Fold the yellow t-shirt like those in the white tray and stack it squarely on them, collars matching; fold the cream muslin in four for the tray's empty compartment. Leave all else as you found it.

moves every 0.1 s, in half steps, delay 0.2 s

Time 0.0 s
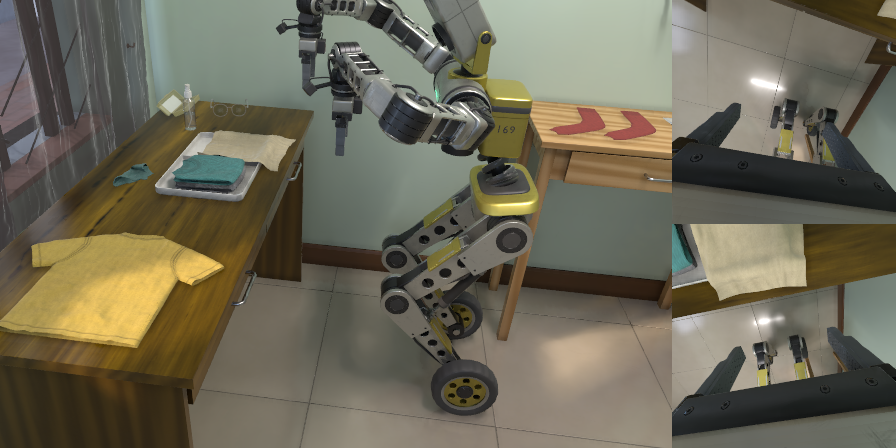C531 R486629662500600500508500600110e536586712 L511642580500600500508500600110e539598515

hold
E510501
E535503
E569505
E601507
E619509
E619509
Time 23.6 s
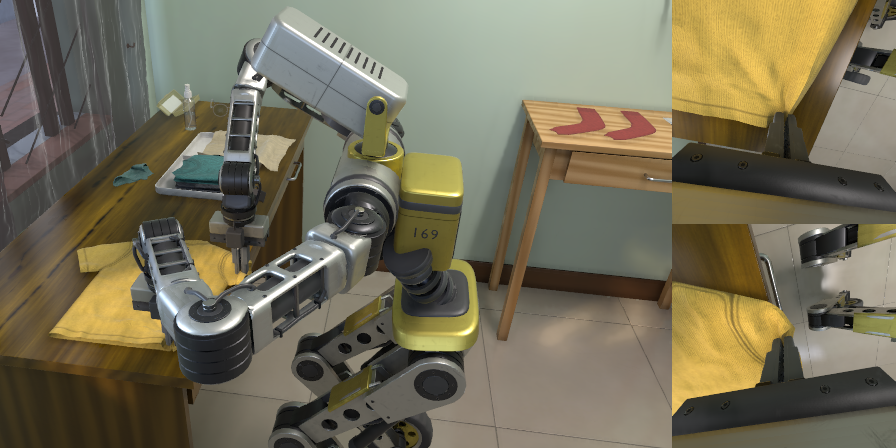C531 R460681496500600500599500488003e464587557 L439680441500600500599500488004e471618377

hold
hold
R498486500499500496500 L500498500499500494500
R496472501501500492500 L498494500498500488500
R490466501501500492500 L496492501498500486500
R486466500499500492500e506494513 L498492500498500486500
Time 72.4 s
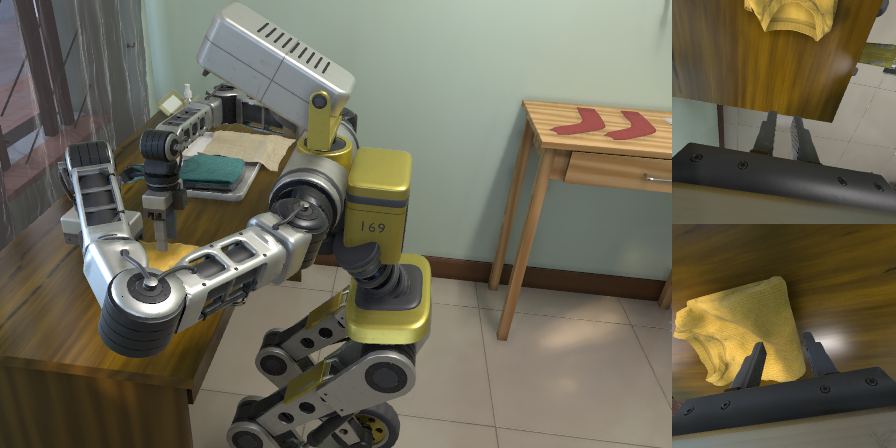C531 R418673509500599490508510599050e439621584 L416648441501600500599499486020e450611380

hold
L500500500
R500504500
R500510500
R500512500
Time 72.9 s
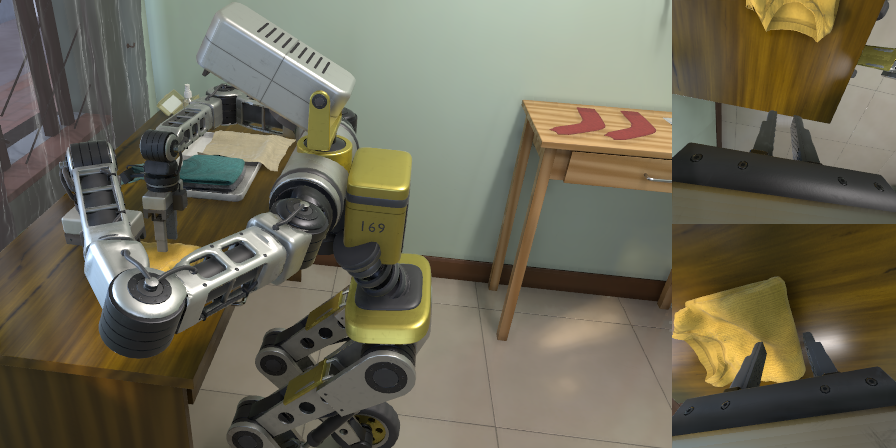C531 R418673509500599490508510599050e439621584 L416648441501600500599499487020e450611380

R500512498
R500512498
R500512498
R500512500
R500512500
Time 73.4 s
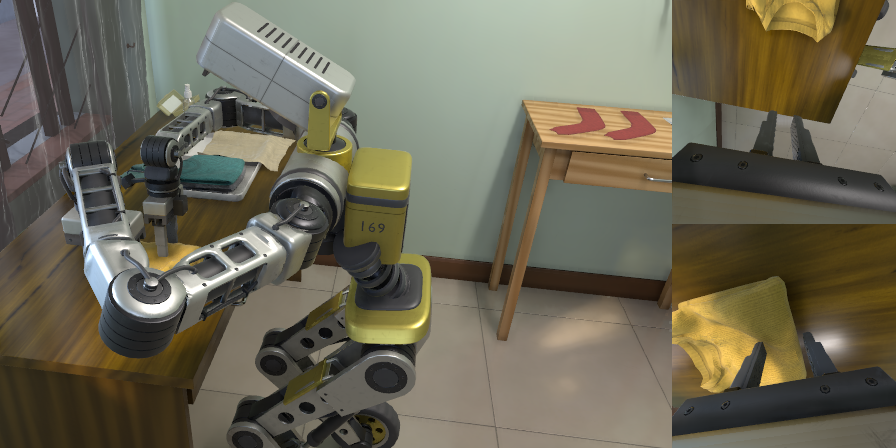C531 R418676508500599490508510599050e439622583 L416648441501600500599499487020e450611380

R500512500
R500510500
R500510500
R500512500
R500512500
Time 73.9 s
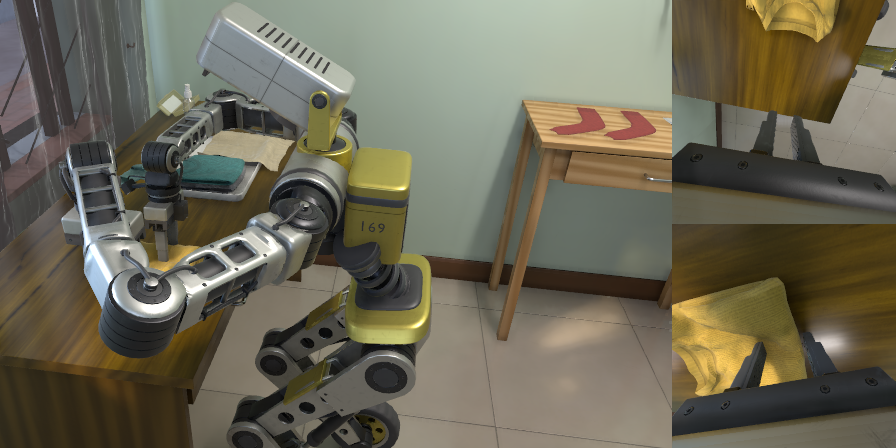C531 R418679508500599490508510599050e439624583 L416648441501600500599499487020e450611380

R500512500
R500512500
R500510502
R500500500
hold
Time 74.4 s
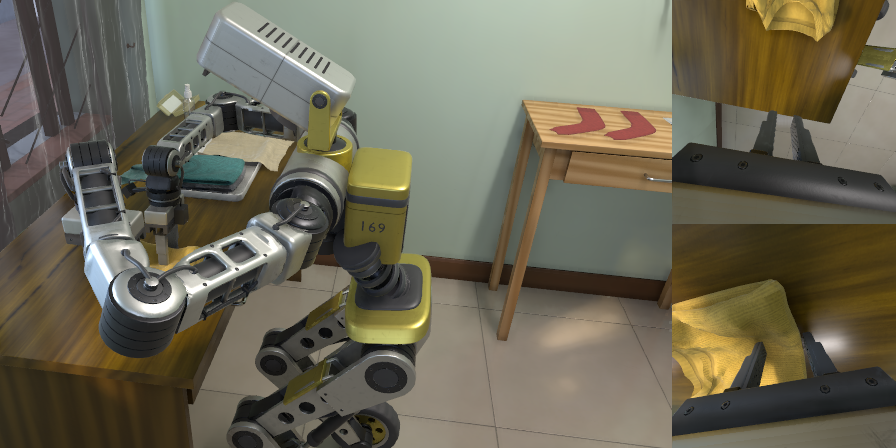C531 R418681508499599489508511599050e439625583 L416648441501600500599499487020e450611380

hold
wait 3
R502502502
R502504502
R500506500
R500506500
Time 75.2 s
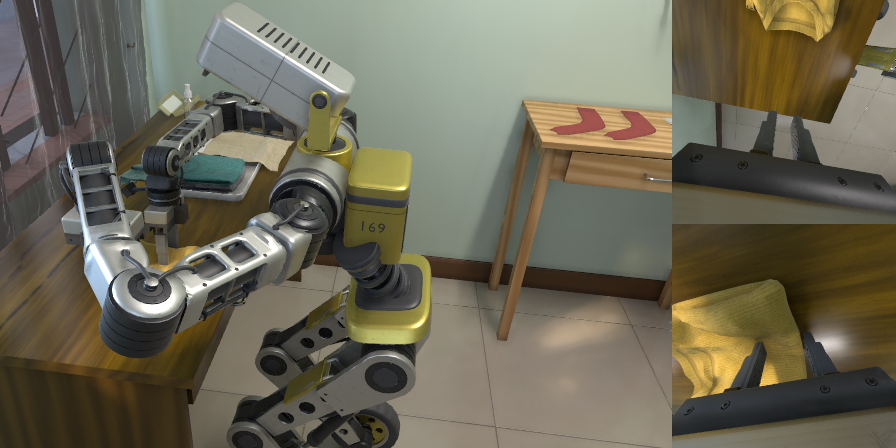C531 R418681508500599489508511599050e439625584 L416648441501600500599499487020e450611380

R502506500
hold
R502508502
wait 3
R500508500502500498492
hold
R502506502502500500492
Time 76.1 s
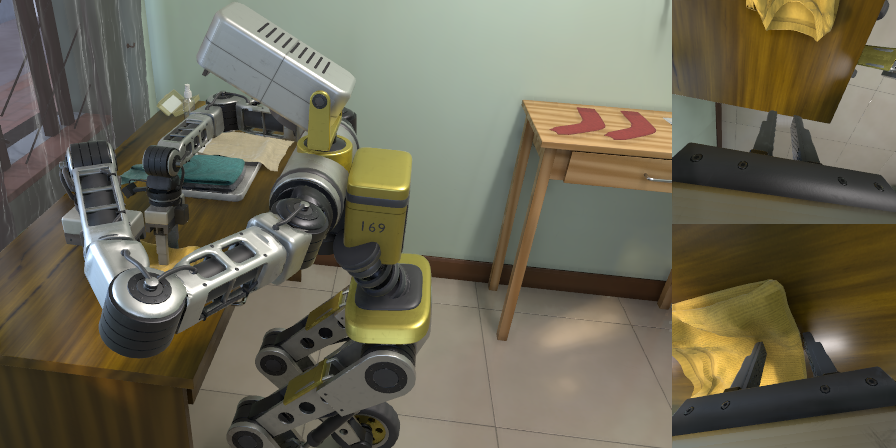C531 R418681508499599489508511599050e439625584 L416648441501600500599499487020e450611380

hold
R501508504504500499492
hold
R501510504502500498492
hold
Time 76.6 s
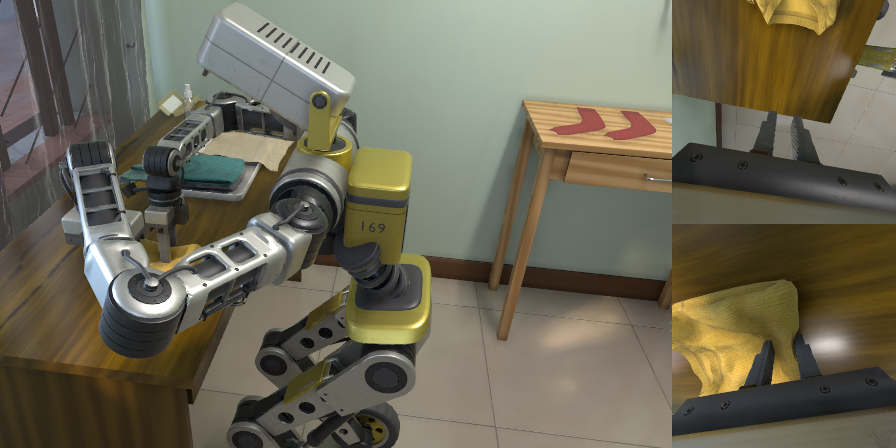C531 R418681508499599489508511599028e439625583 L416648441501600500599499487020e450611380

R501510506504500499492
R501508506504500499500
R501510504504500499495
R501510504
R503508504502500500497
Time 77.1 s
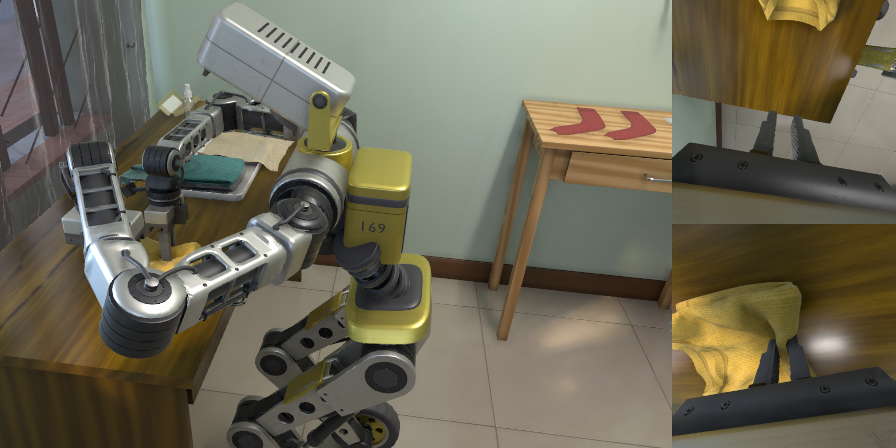C531 R418681508499599489508511599009e439625583 L416648441501600500599499487020e450611380

hold
hold
hold
R500508502502500498497
hold
hold
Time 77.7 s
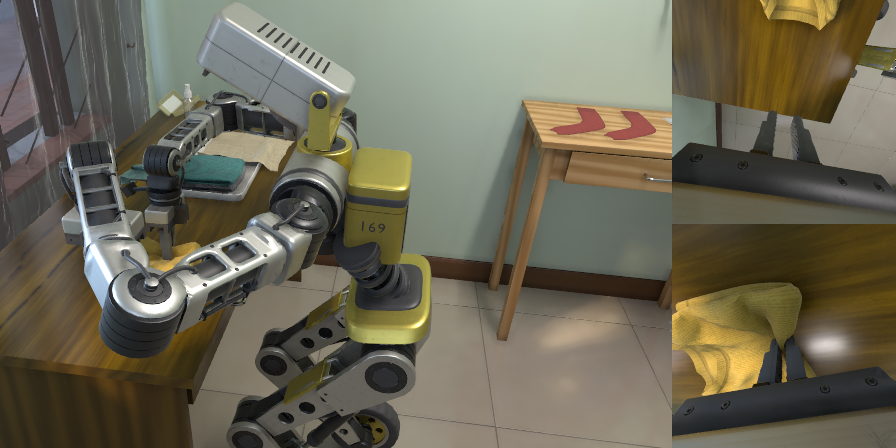C531 R418681508499599489508511599007e439625583 L416648441501600500599499487020e450611380

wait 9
R502500502
R502490502504500499500
R500482500
R500476498
R499472496
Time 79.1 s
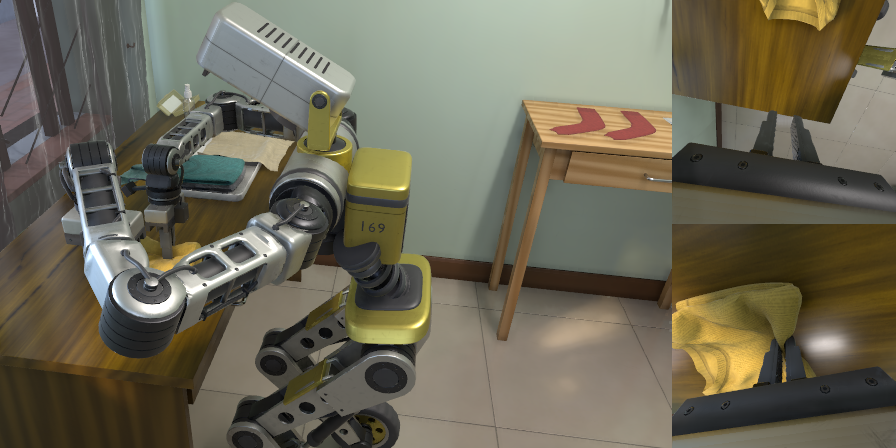C531 R418680508500600490508510599007e439624583 L416648441501600500599499487020e450611380

R499468492
R499464490
R499464490
R501464492
R499464492
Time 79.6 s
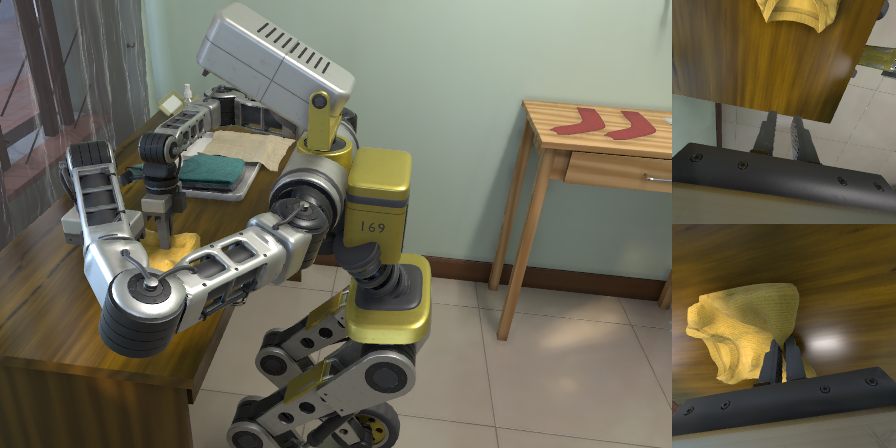C531 R418671507500600491508509599007e438619581 L416648441501600500599499487020e450611380

R499464490
R499462490
R499462490
R499462490
R499462490
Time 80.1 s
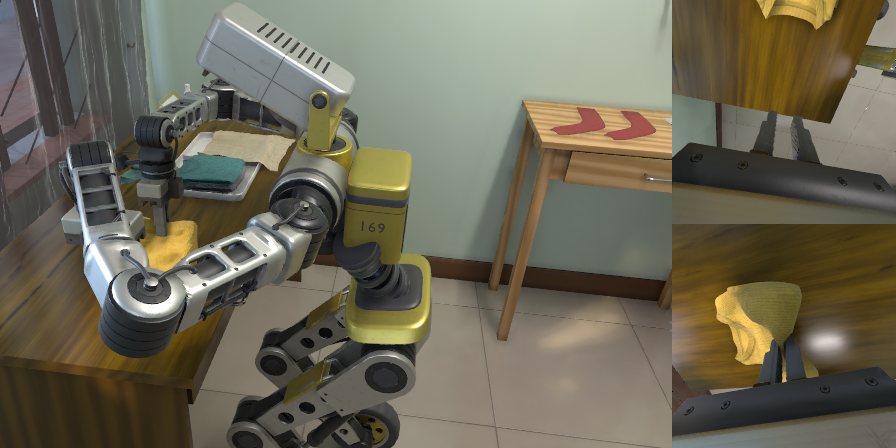C531 R418661504500600491508509599007e437614578 L416648441501600500599499487020e450611380

R499460492
R497460496498502502500
R498462502498506502500
R499462506498508502500
R499460504496506503500
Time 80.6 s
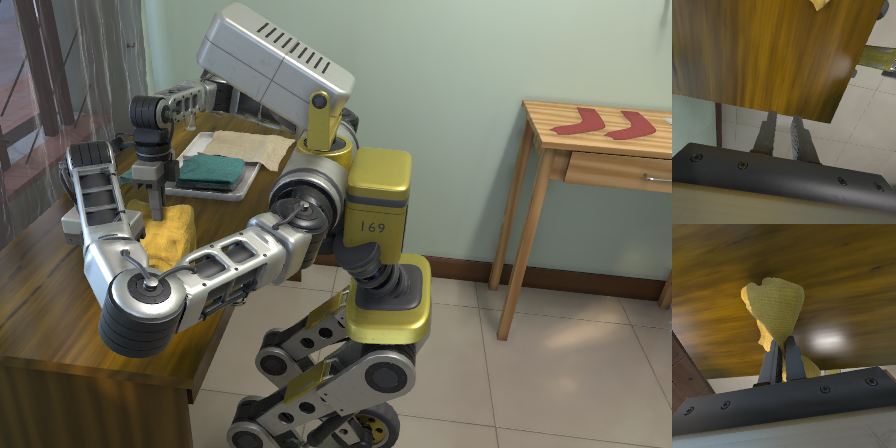C531 R417651502499599490509510599007e437609576 L416648441501600500599499487020e450611380

R499462504496506503500
R499462508496508503500
R498466514498510502500
R497470523498512502500
R496472527496512503500
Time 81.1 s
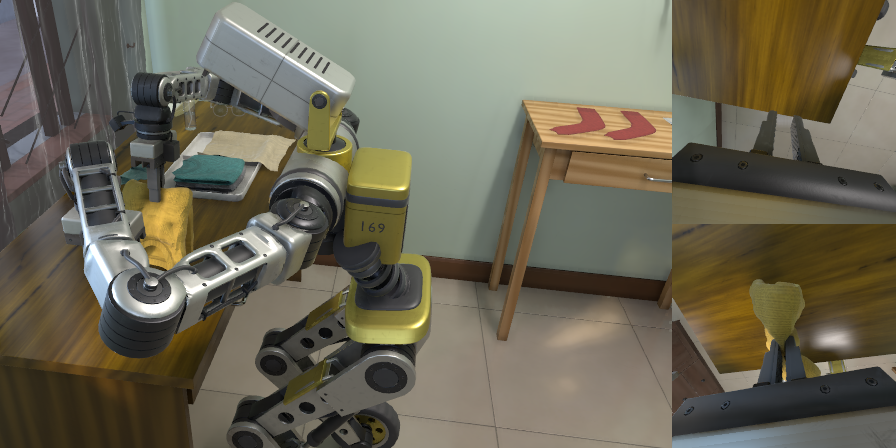C531 R417642504496599487515513598007e438605578 L416648441501600500599499487020e450611380

R496472529496512501500
R496474527496514501500
R498474525496512503500
R498484516498508502500
hold
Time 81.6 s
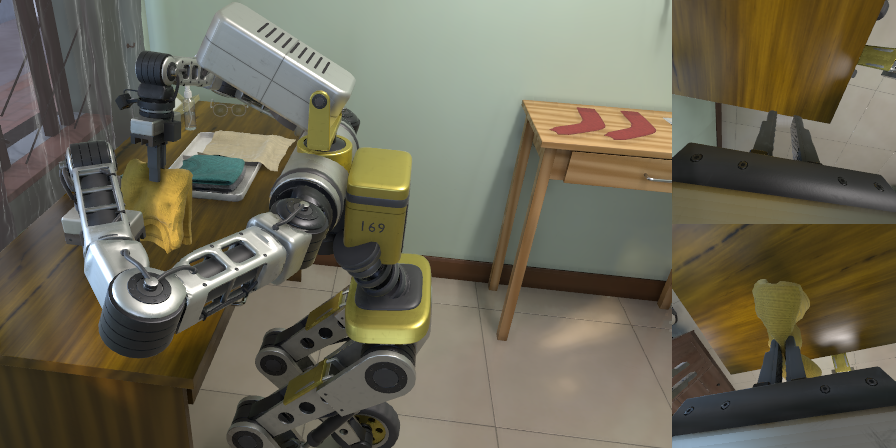C531 R416633511493599485527517595007e442602585 L416648441501600500599499487020e450611380

hold
R500500500
hold
hold
hold
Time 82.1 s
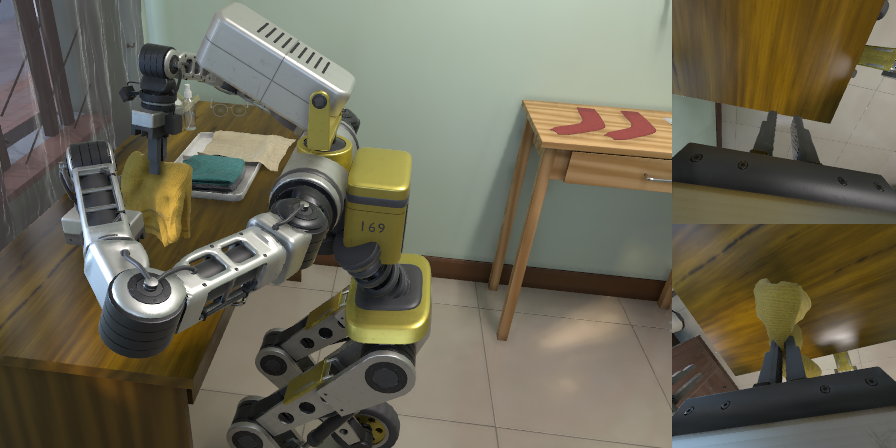C531 R416632513492598485528517594007e443602586 L416648441501600500599499487020e450611380

hold
hold
hold
hold
hold
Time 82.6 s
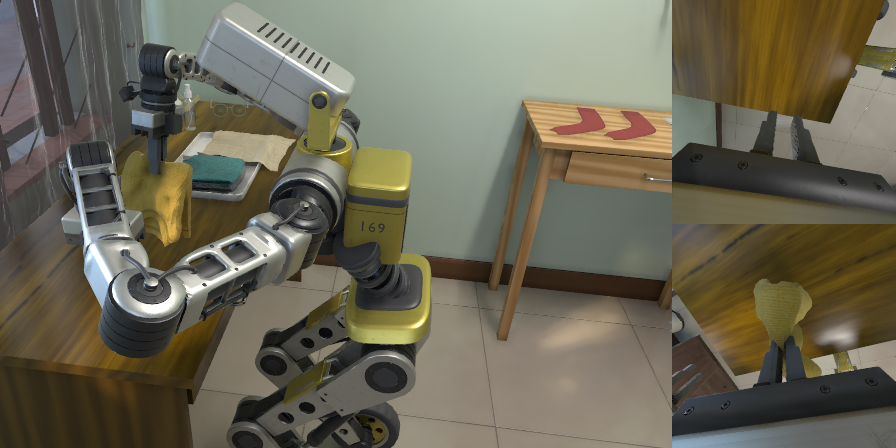C531 R416632513492598485528517594007e443602586 L416648441501600500599499487020e450611380

hold
hold
hold
hold
hold
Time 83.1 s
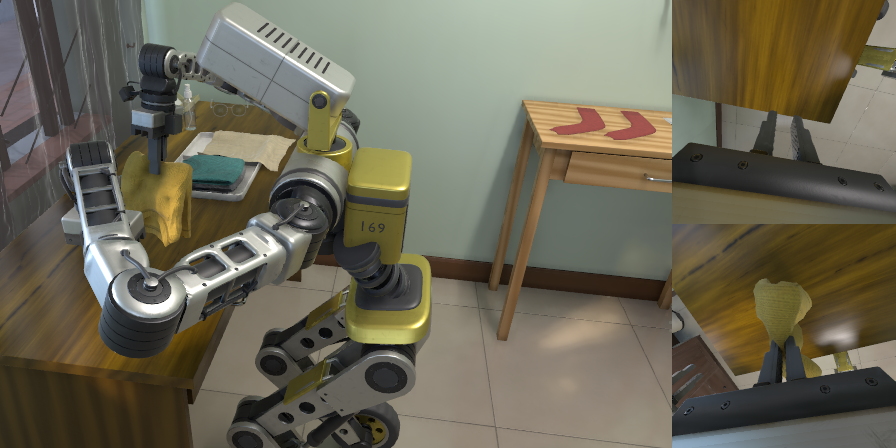C531 R416632513492598485528517594007e443602586 L416648441501600500599499487020e450611380

hold
hold
hold
hold
hold
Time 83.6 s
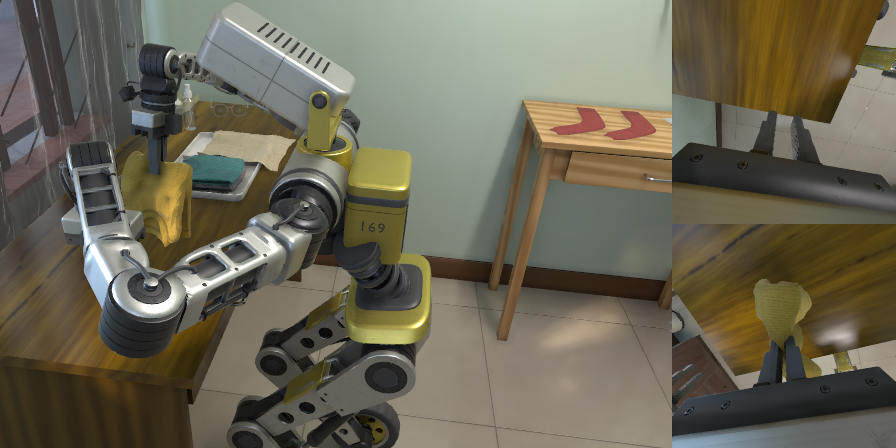C531 R416632513492598485528517594007e443602586 L416648441501600500599499487020e450611380

hold
hold
hold
hold
hold
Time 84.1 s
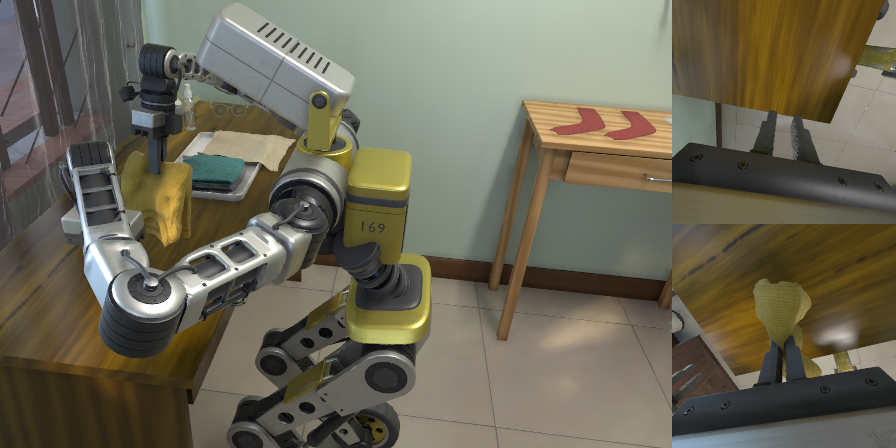C531 R416632513492598485528517594007e443602586 L416648441501600500599499487020e450611380

hold
hold
hold
hold
R500500502500502500500
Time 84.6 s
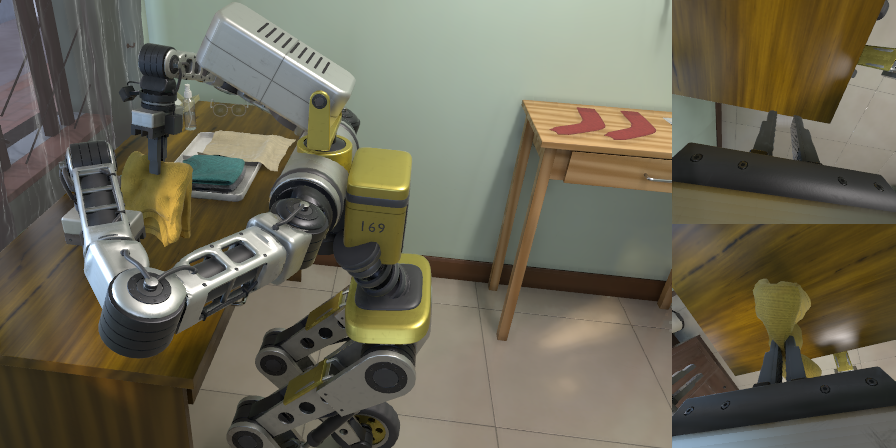C531 R416632513492598485528517594007e443602586 L416648441501600500599499487020e450611380

R498498514500508500500
R496494529500516502500
R495492537501520504500
R494492539501520504500
R494494539500520502500
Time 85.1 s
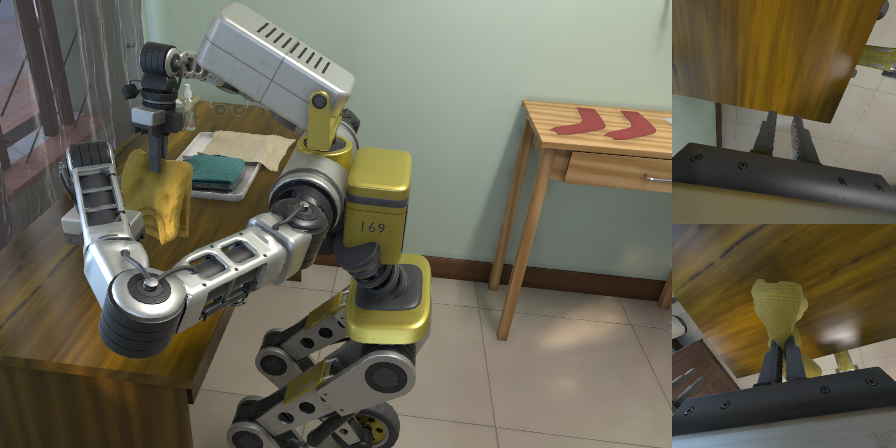C531 R416631517490598485535517592007e445601589 L416648441501600500599499487020e450611380

R496494539500520502500e522492529
R495492537501520504500
R495492537501520504500
R494494539501520504500
R494494539501520504500
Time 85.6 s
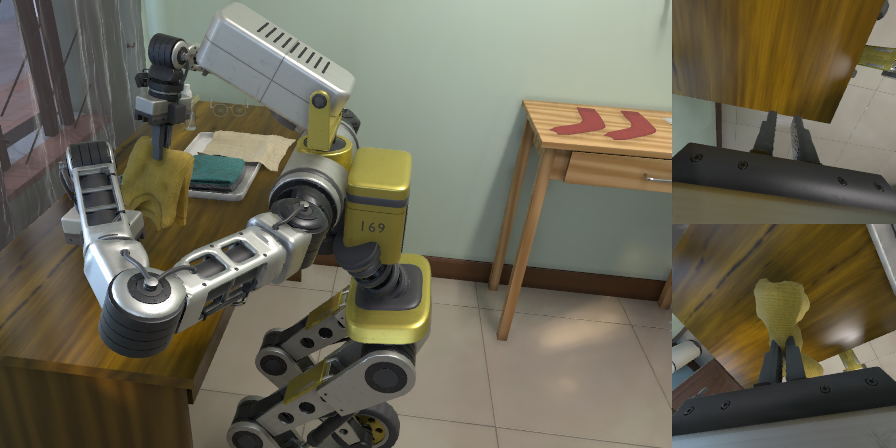C531 R414630527484598488551518584007e450600596 L416648441501600500599499487020e450611380

R496494541498520502500
R497496545498522502500
R495498547498524502500
R495498547498524502500
R495498547498524502500
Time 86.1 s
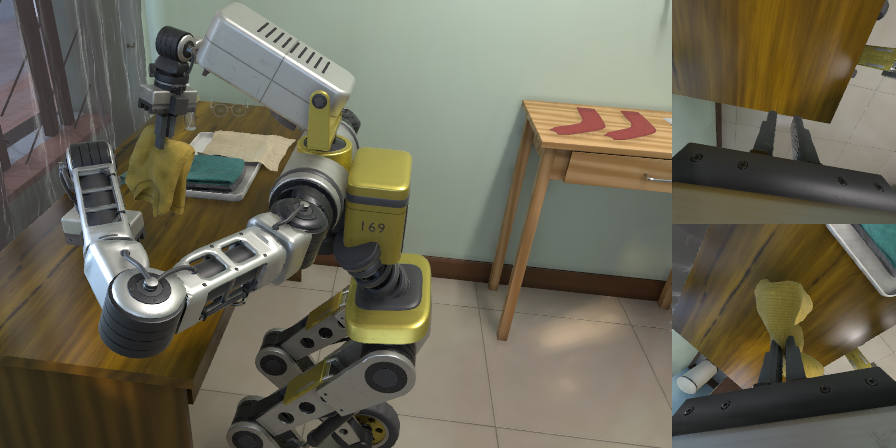C531 R413628537480598491564520574006e455601602 L416648441501600500599499487020e450611380

R495498547498524502500
R495498547499524504500
R495498547499524504500
R495498547498524502500
R493498548498524502500
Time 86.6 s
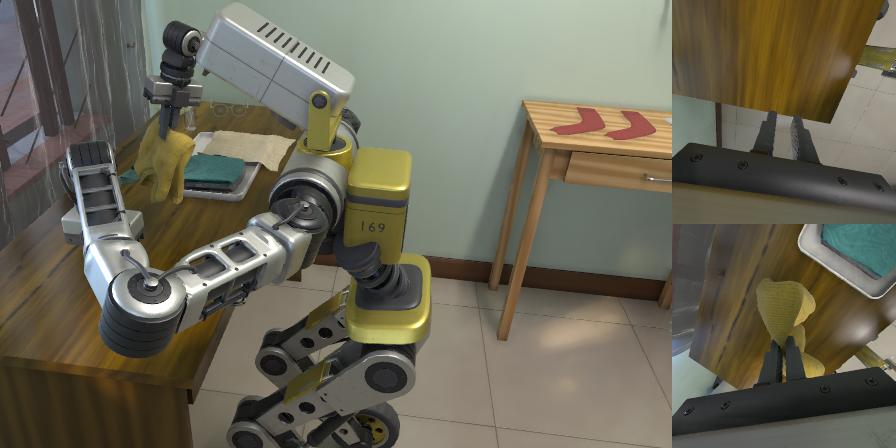C531 R412628551475597494579524557006e463603610 L416648441501600500599499487020e450611380

R493498548498524502500
R495498547498524502500
R495498549497522505500
R495500551497522505500
R495500551497522505500
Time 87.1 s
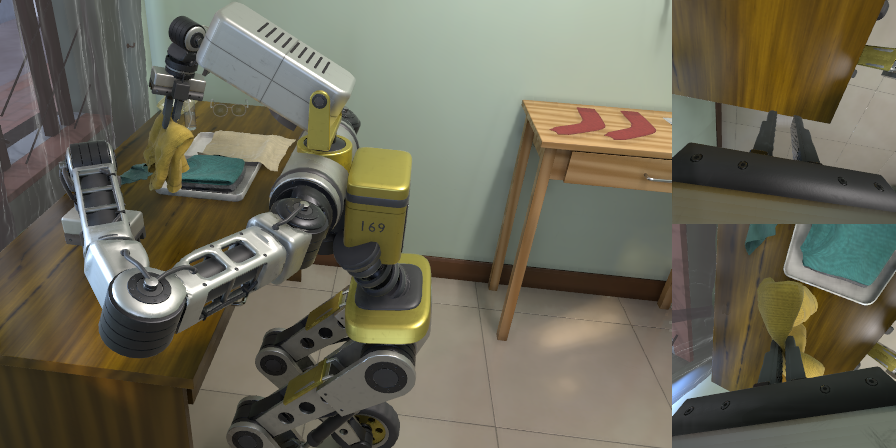C531 R410627563472596498589526538006e469605614 L416648441501600500599499487020e450611380

R493500552496522503500e529504516
R493498552496522503500e528500514
R494498553497522505500
R496500553497522505500
R495502551497522505500
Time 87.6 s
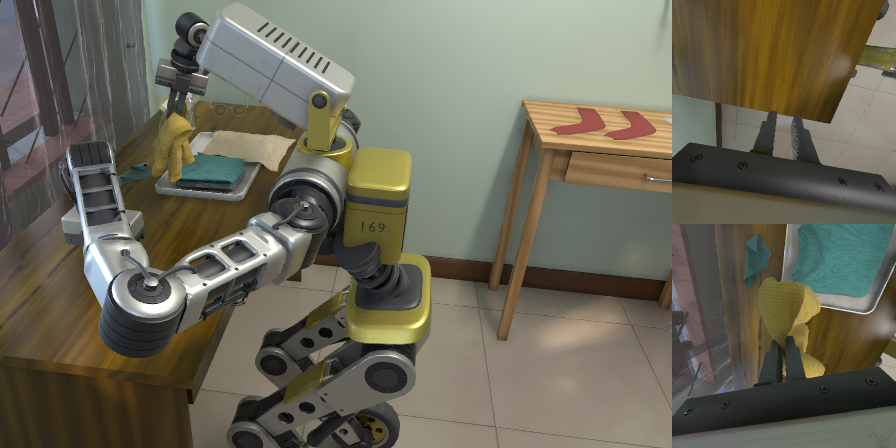C531 R409627576469595500593530521006e475606618 L416648441501600500599499487020e450611380

R495500551497522505500
R495500551496522503500
R495502549496518503500
R495504549499514504500
R495502547499510504500
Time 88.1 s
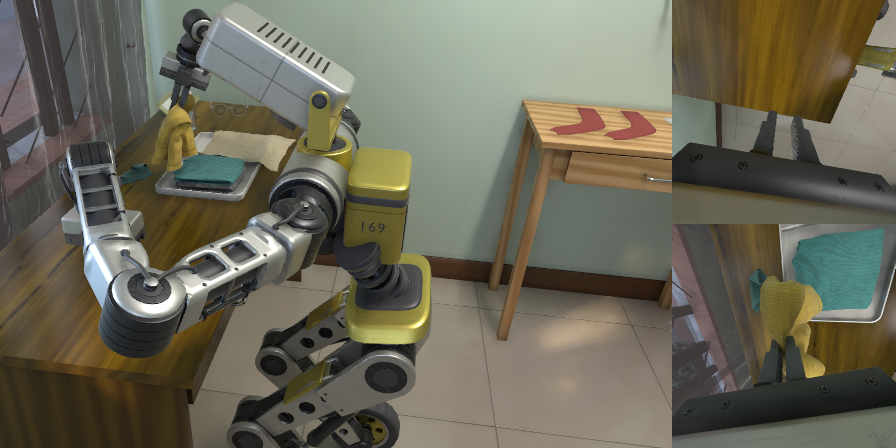C531 R407627591466594504594534500006e482609621 L416648441501600500599499487020e450611380

R495502547499510504500
R497502545499510504500
R496502543499510504500
R498502527
R499502510500504500500
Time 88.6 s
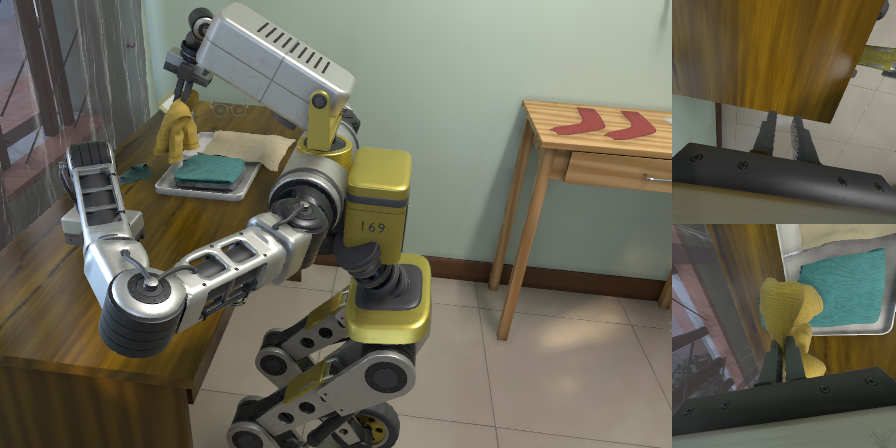C531 R406628603464593506592537490006e487611623 L416648441501600500599499487020e450611380

R500500500500502500500
hold
hold
hold
E494496
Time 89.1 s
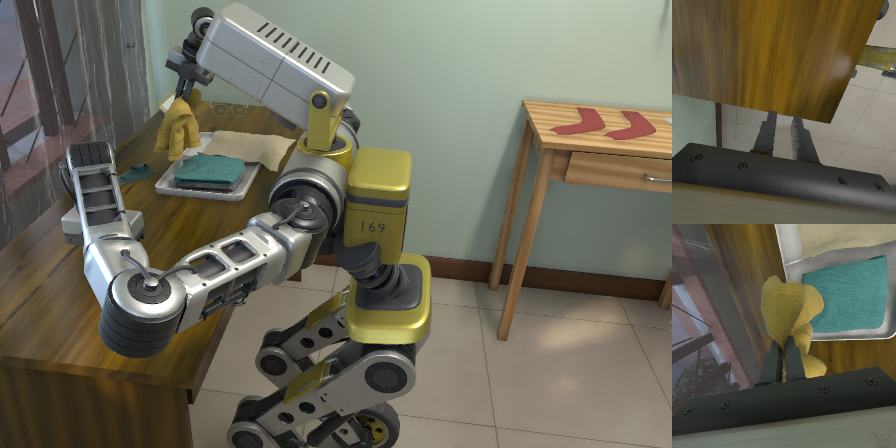C531 R406629606463593506592537488006e487611623 L416648441501600500599499487020e450611380

E471485
E439470
E408455
E391447
E394449
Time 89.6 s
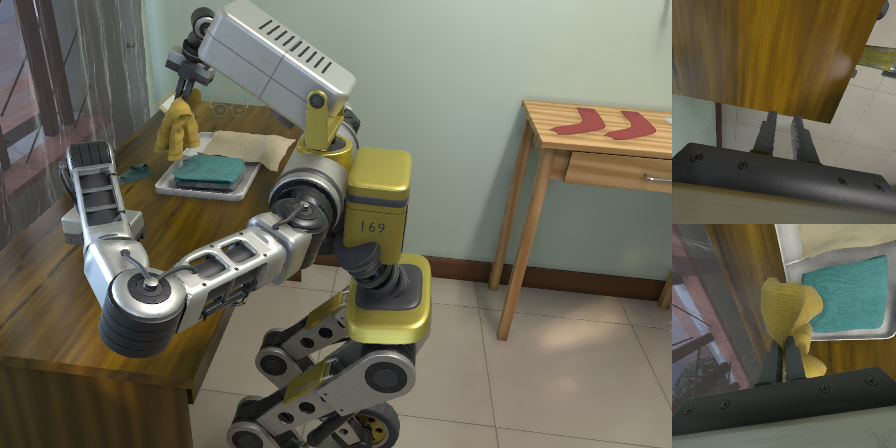C531 R406629606463593506592537488006e487611623 L416648441501600500599499487020e450611380

E417460
hold
hold
hold
hold
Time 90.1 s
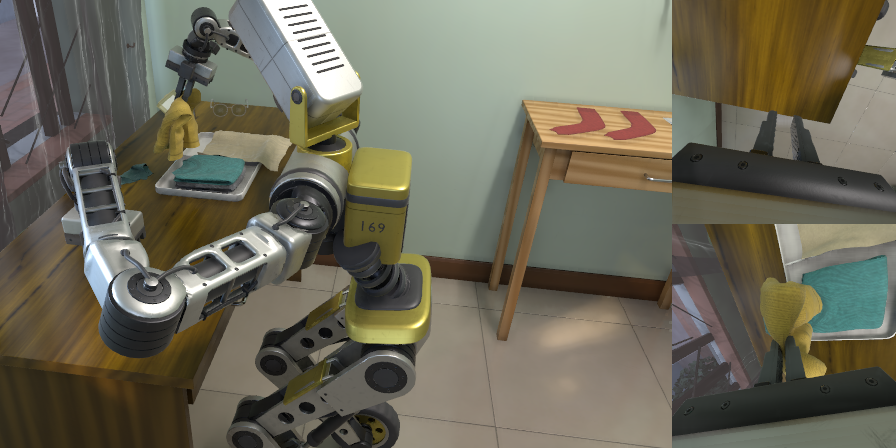C531 R406629606463593506592537488006e487611623 L416648441501600500599499487020e450611380

hold
hold
hold
hold
hold
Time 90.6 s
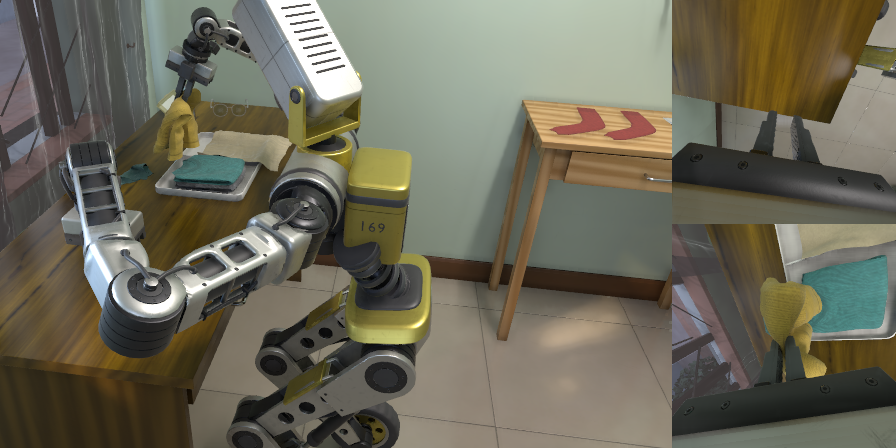C531 R406629606463593506592537488006e487611623 L416648441501600500599499487020e450611380

hold
hold
hold
hold
hold
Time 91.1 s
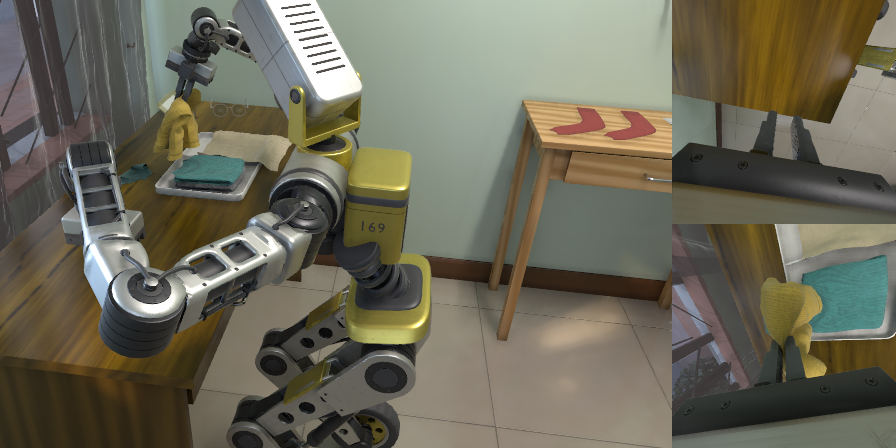C531 R406629606463593506592537488006e487611623 L416648441501600500599499487020e450611380

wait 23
R501508501500500503500
R501518501500500506500
R500522503501500507500
R500522500501500507500
R503520500500502506500
R508516500500502506500
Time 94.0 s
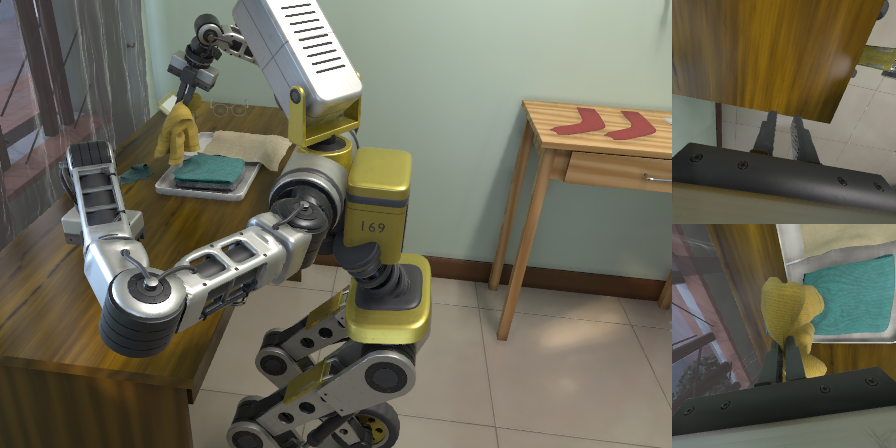C531 R406633606459591507590541489006e490613624 L416648441501600500599499487020e450611380

R511512500500500506500
R510514499500500506500
R510514499500500506500
R510514499501500504500
R511512500
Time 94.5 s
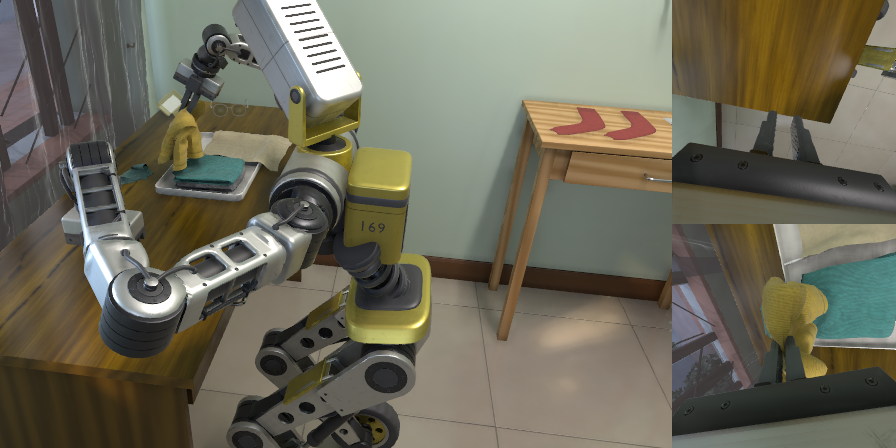C531 R409637606455589507588546489006e496615625 L416648441501600500599499487020e450611380

R513512499500500503500
R513510499
R513510499500500503500
R513510499
R513512499500502503500
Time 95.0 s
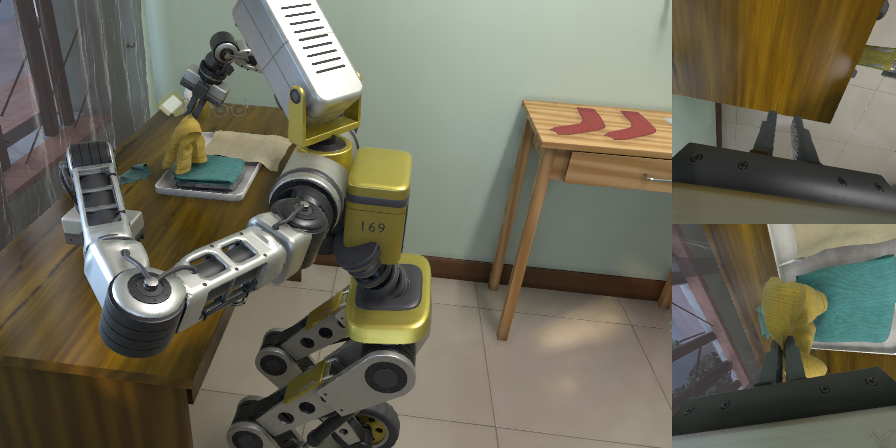C531 R411640606453588507587548489006e500617626 L416648441501600500599499487020e450611380

R513512499500502503500
R514512498500500503500
R514512498
R517512498500500503500
R517514498500500503500
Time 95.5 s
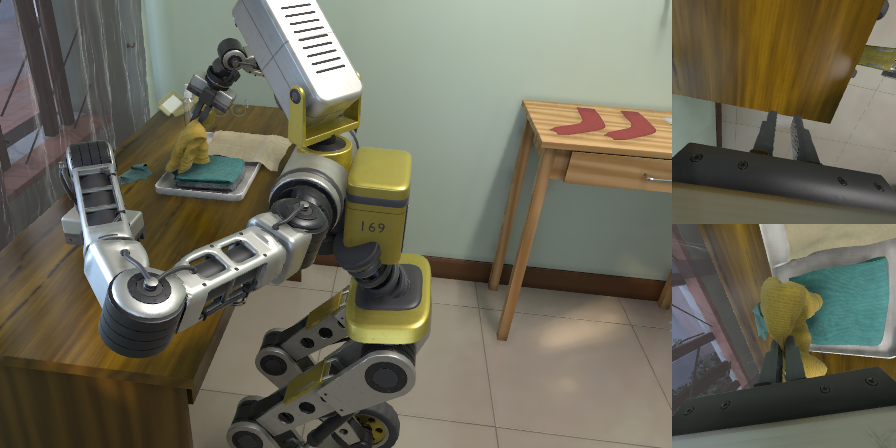C531 R415643605451587508586550489006e505618626 L416648441501600500599499487020e450611380

R517514498500500503500
R517514498500500503500
R517514498500500503500
R518514499
R516512499500500503500
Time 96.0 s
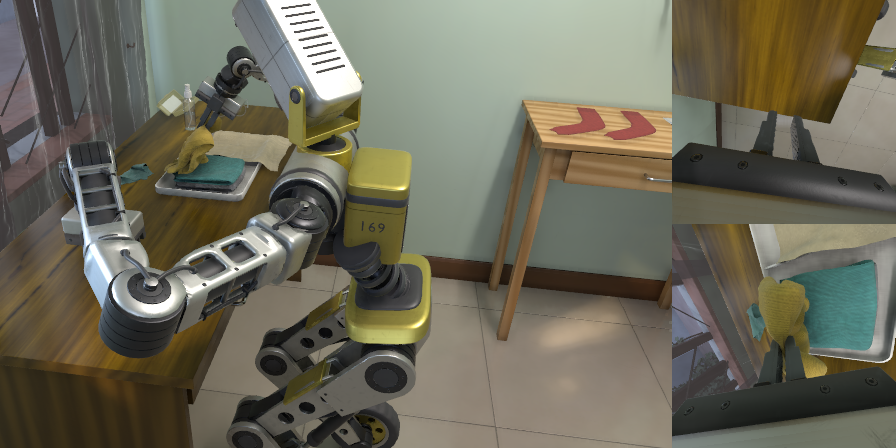C531 R420646605449586508585552489006e512619626 L416648441501600500599499487020e450611380

R510508499
hold
hold
hold
hold
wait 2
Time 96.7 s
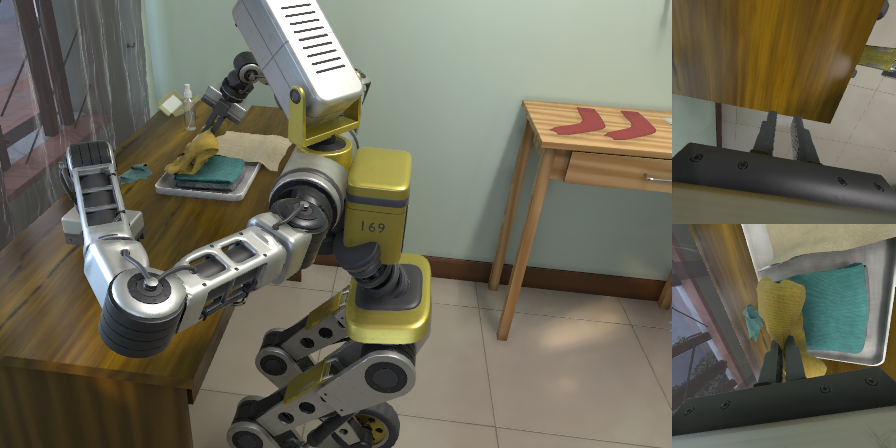C531 R422649604448585508584553490006e516620625 L416648441501600500599499487020e450611380

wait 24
R506504500
R510510499
R513512499
R513512499
R513512499
R511512497
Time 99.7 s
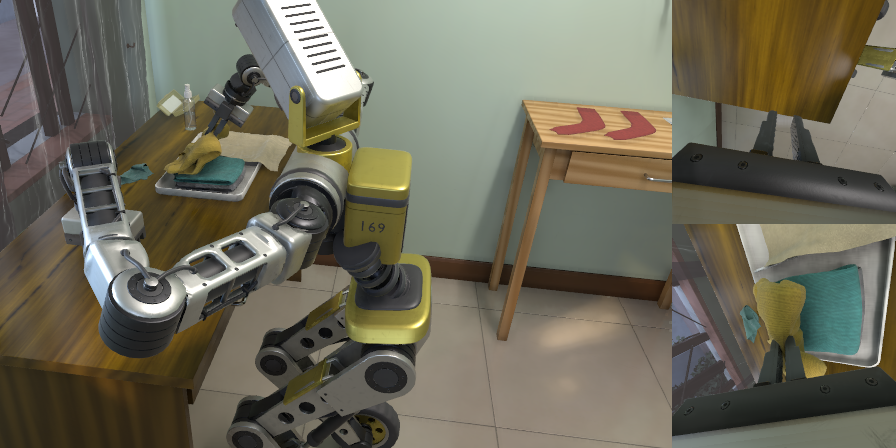C531 R424650604448585508584553490006e518620625 L416648441501600500599499487020e450611380

R510512499
R511512500
R513512499
R513512499
R511512497
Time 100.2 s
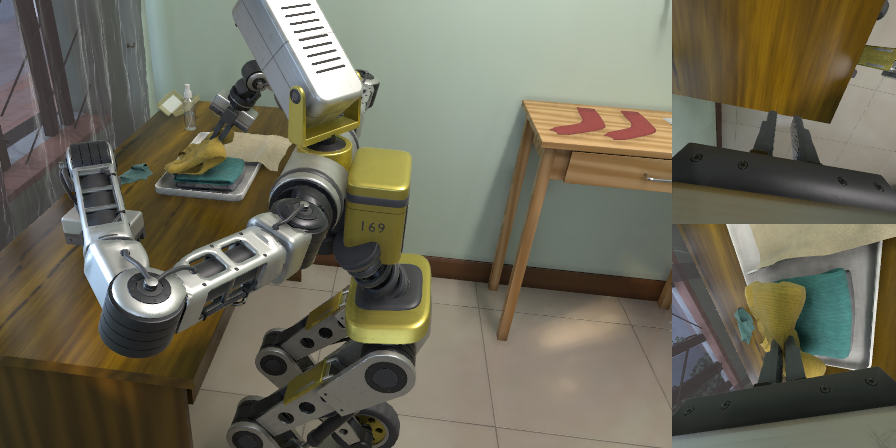C531 R428654604448585508584553490006e523620624 L416648441501600500599499487020e450611380

R510514499
R510514499
R510512499499502499500
R510512499e507506499
R510512499500500497500e508506500
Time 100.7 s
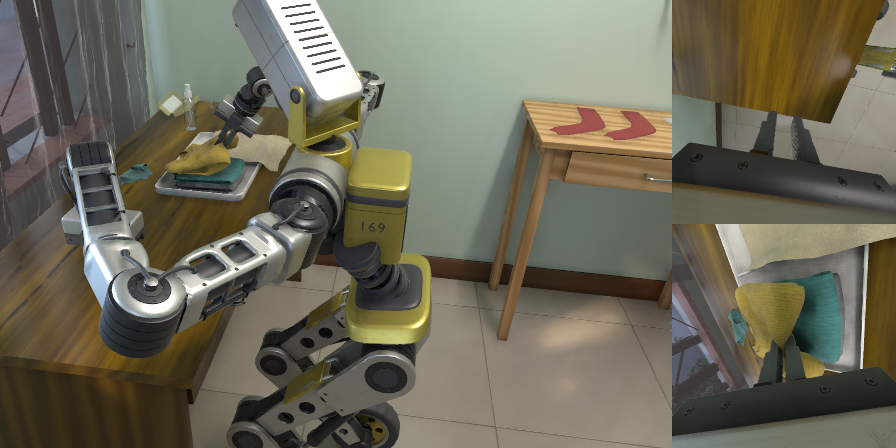C531 R431657603448585508584553489006e527620623 L416648441501600500599499487020e450611380

R510512499e509504497
R510512499e511500497
R510514499e511500497
R510516499e509500497
R510516499499500499500e509500497
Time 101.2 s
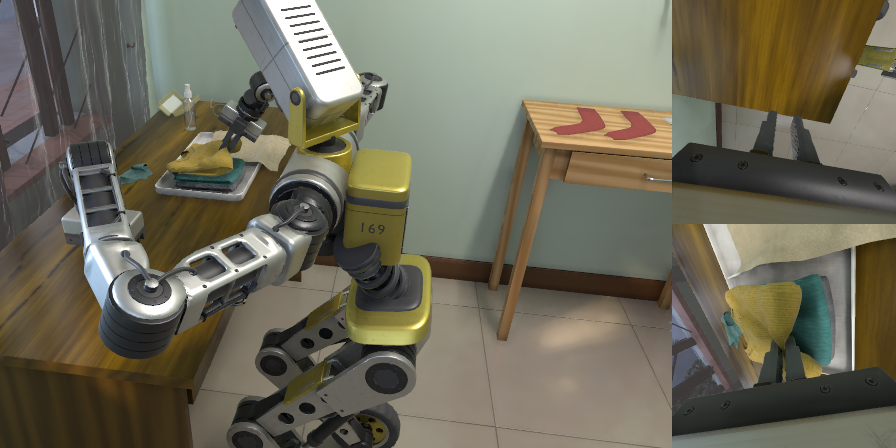C531 R433661603449586508585551489006e529621623 L416648441501600500599499487020e450612380

R510516499e506500497
R509516497500500497500e504500499
R509514497e504500499
R506508500e504500499
Re504500499
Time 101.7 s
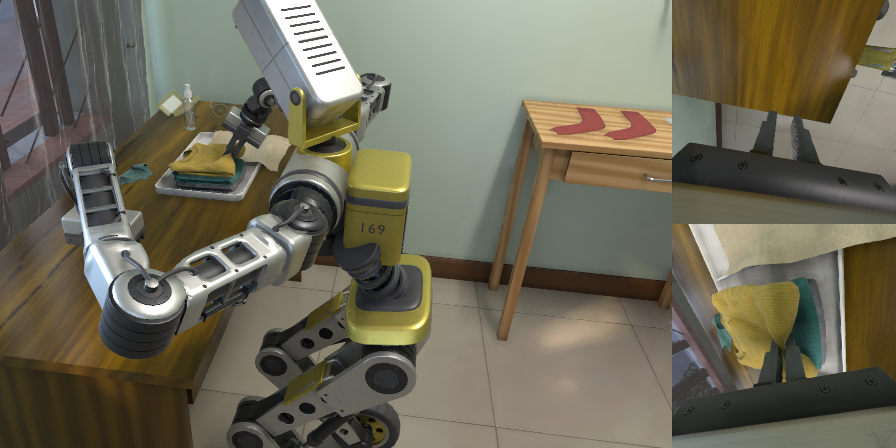C531 R436665603451587507586550489006e531621622 L416648441501600500599499487020e450612380

hold
hold
R500498497501498501500
R500494494503494500500
R502492493504492499500
R503492492504492499500
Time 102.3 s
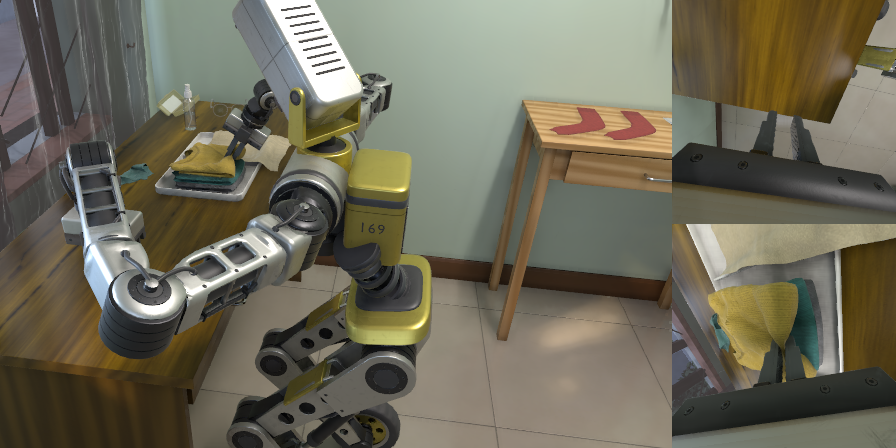C531 R436665602451587507586550492006e532621622 L416648441501600500599499487020e450612380

R503496492506492500500
R503498492506492500500
R503498492504492499500
R505500490503492500500
R506504492
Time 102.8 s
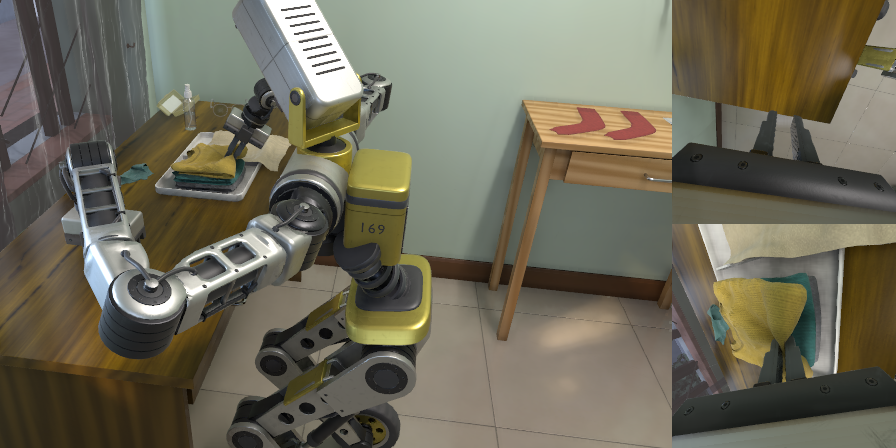C531 R437664600451587508587549501006e531621622 L416648441501600500599499487020e450612380

R507508496500502500500
R506508500497506500500
R504506502496506498500
R504506502496506498500
R503506503496506498500
